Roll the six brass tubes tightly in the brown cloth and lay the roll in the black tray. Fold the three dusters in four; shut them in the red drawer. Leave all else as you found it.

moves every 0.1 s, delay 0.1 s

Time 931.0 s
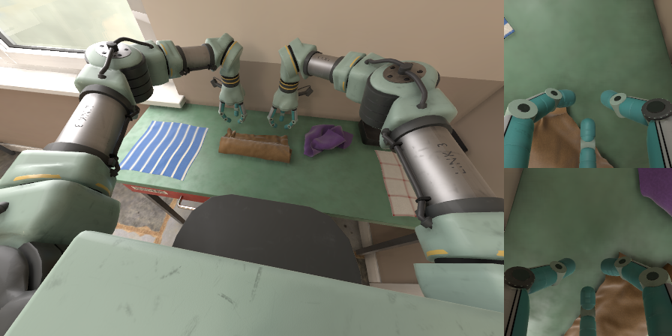C556 R527614379500600503484503401033t500475647i521513647m479512647e561544315 L480614387501600503516497599033t500525646i521488647m479488647e432544334 E510556

R493485487m486508500 L483483490500500498500
R490484483 L476480485500500496500
R486487479i504502500 L472481480499500493500
R483490476499500500500 L471484477498500490500
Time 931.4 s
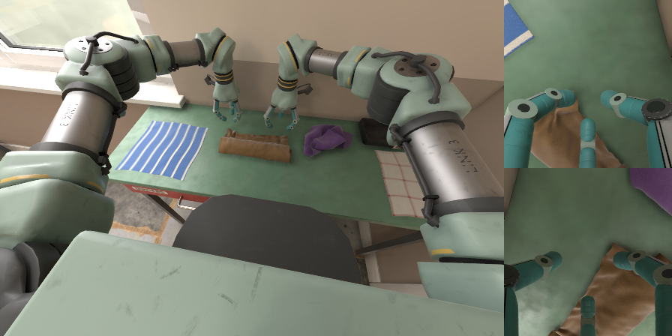C556 R524611375500600504484504401065t500459647i535520647m465520647e563542315 L475610384503600503516496599033t500525646i521488647m479488647e426541332 E510556

R481494475 L471490474497500487500
R480497474498501500500 L471494471496500485500
R480498474 L470496470496500484500
R480499474 L471496470496500484500
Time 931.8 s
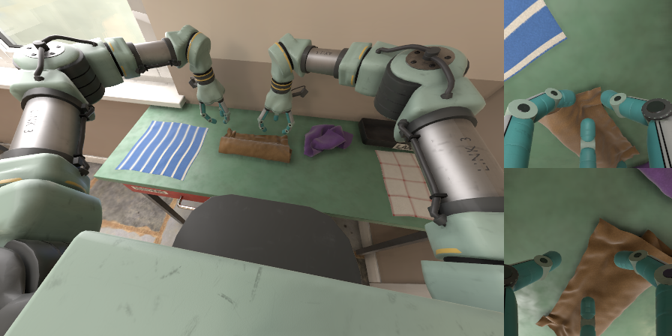C557 R518610370500600503484503401066t500459647i536520647m464521647e565539317 L466608378516599500515497599033t500525646i521488647m479488647e409542329 E510556

R480498474499501501500 L471496470497500484500
R480499474498501501500 L471496470497501484500
R480499474 L471496470497501483500
R479499473 L471496470496501483500
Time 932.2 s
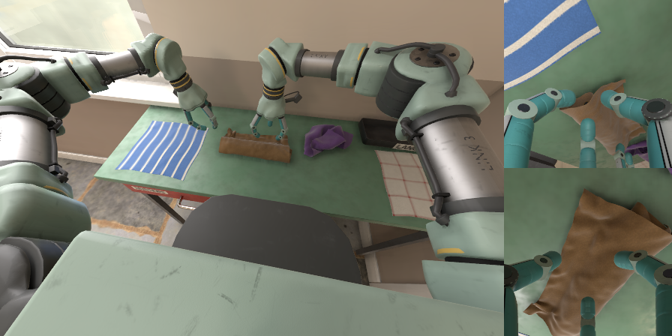C557 R512610363500600501483501402066t500459647i536520647m464521647e566538317 L457607369533594497515498599033t500525646i521488647m479488647e393546320 E510556

R479499473498500500500 L471497470496500483500
R479498473 L471497469496500484500
R480499474498501500500 L471496470496500484500
R481499475 L472496470496501484500
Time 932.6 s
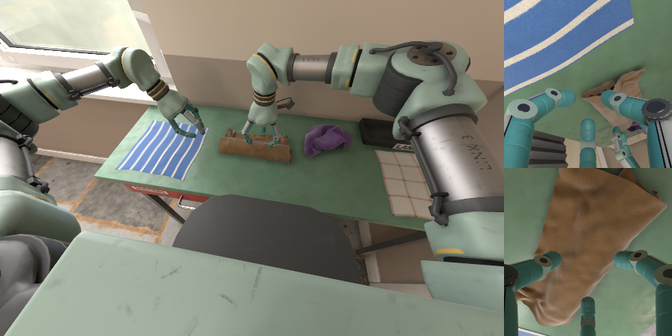C557 R505610355500600499483499402066t500459647i536520647m464521647e564538317 L449606360550586493515499599033t500525646i521488647m479488647e379551308 E510556

R483499478 L476497474497501486500
R487499482499500501500 L482497479498500489500
R492499488 L489498487499500493500
hold
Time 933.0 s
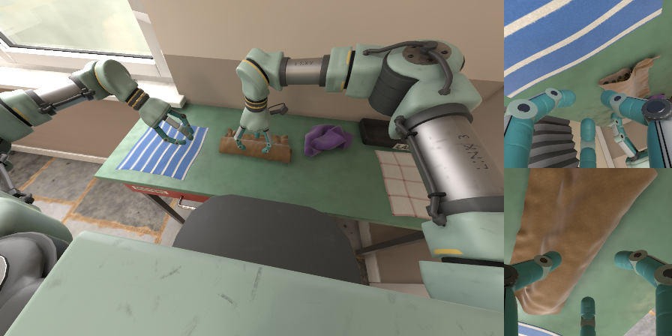C556 R500610348500600499482499402066t500459647i536520647m464521647e562538317 L442605352562578491516499599033t500525646i521488647m479488647e371554297 E510556

hold
hold
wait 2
Rt500489500
Rt500480501
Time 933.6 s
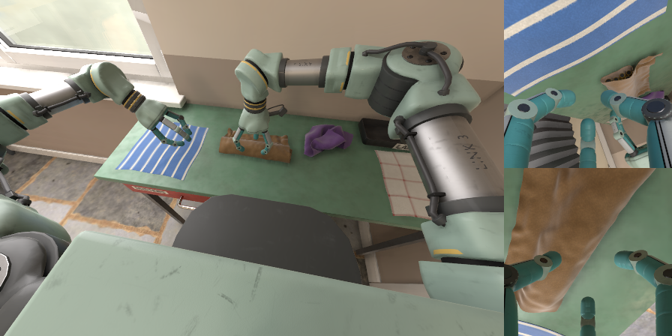C556 R499610347499600498482498402066t500459647i536520647m464521647e562538317 L441605351564577490516500599033t500525646i521488647m479488647e369554295 E510556

hold
Rt500486500 L501498499
Rt500489500
Rt500490500
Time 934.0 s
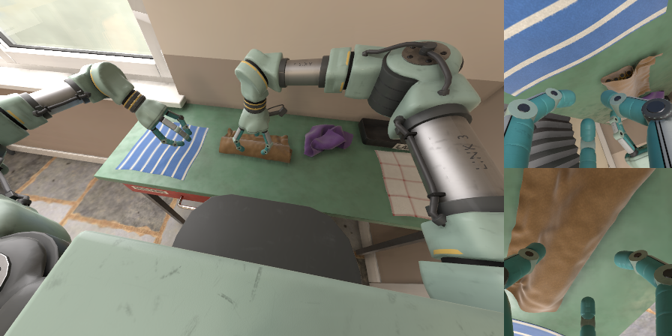C556 R499610347499600498482498402079t500439648i536520647m464521647e562538317 L441605351564577490516500599033t500525646i521488647m479488647e369554295 E510556

Rt500492500
Rt500492500
Rt500492499
Rt500493499
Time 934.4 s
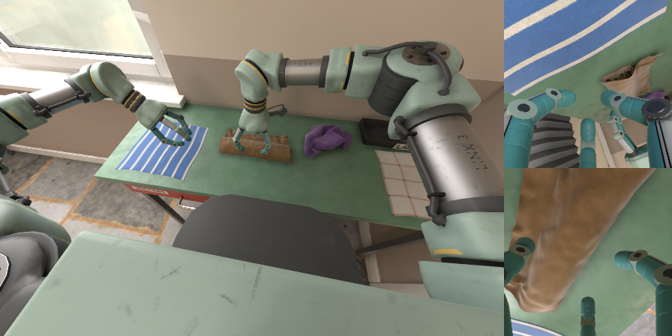C556 R499610347499600498482498402087t500428648i536520647m464521647e562538317 L441605352563577490516500599033t500525646i521488647m479488647e369554295 E510556

hold
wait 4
R500498499
R500499500
hold
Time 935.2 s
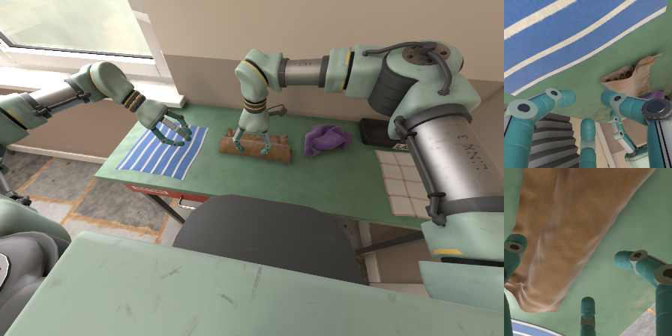C556 R499610347499600498482498402092t500421647i536520647m464521647e562538317 L441605352564577490516500599033t500525646i521488647m479488647e369554295 E510556

hold
hold
hold
R501501498
R501503498
